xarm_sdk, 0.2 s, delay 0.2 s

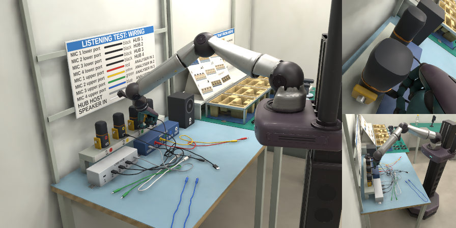R 661 -174 101, 13 7 -99, -32 -94 -10, 0, tips 15 39 104, 19 53 109, 7 45 63, -10 43 56, -22 42 51. Base. Camera 123 1210 729, 26 -90 -35, -96 -27 -4
arm.set_servo_cartesian([661.1, -173.8, 100.6, -173.9, -5.7, -19.4])
arm.set_gripper_position(0)
arm.move_thumb(15.0, 39.4, 104.5)
arm.move_index(18.8, 52.8, 108.8)
arm.move_middle(6.7, 45.1, 62.9)
arm.move_ring(-10.1, 42.5, 56.0)
arm.move_little(-21.8, 41.8, 51.2)
base.move(0.0, 0.0, 0.0)

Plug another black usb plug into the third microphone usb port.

arm.set_servo_cartesian([662.4, -174.1, 100.5, -174.0, -5.7, -19.1])
arm.set_gripper_position(59)
arm.move_thumb(17.8, 31.0, 106.8)
arm.move_index(17.7, 63.3, 107.5)
arm.move_middle(6.6, 43.8, 70.5)
arm.move_ring(-10.1, 40.6, 61.9)
arm.move_little(-20.9, 39.5, 58.4)
base.move(0.4, 0.0, 0.0)
